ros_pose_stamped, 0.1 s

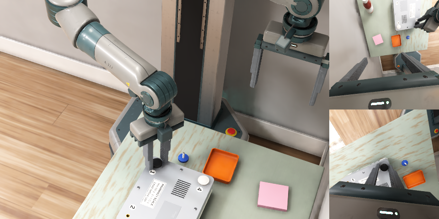R 610 168 76, 0 0 -100, -84 54 0, 36. L 483 428 331, 0 0 -100, 0 -100 0, 128. Camera 1423 528 1212, -63 -27 -73, -40 91 2
right_pose: {position: {x: 0.6101, y: 0.1680, z: 0.0760}, orientation: {x: -0.479, y: 0.878, z: -0.001, w: 0.000}}
right_gripper: {position: 0.0358}
left_pose: {position: {x: 0.4831, y: 0.4282, z: 0.3312}, orientation: {x: 1.000, y: -0.001, z: -0.001, w: 0.000}}
left_gripper: {position: 0.1280}

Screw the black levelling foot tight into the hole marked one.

right_pose: {position: {x: 0.6101, y: 0.1681, z: 0.0761}, orientation: {x: -0.491, y: 0.871, z: -0.001, w: -0.001}}
left_pose: {position: {x: 0.4831, y: 0.4284, z: 0.3311}, orientation: {x: 1.000, y: -0.001, z: 0.000, w: 0.000}}
